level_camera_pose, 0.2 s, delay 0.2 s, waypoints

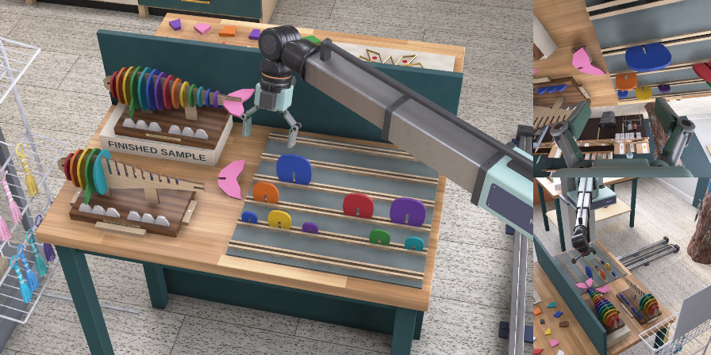R -42 1236 1366, -14 92 -35, 93 0 -37, 96. Base. Camera 1384, -3 70 71, 100 4 0
R489809592486592465593500463096 B500500500

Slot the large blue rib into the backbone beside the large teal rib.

R503816593491593463597500475096
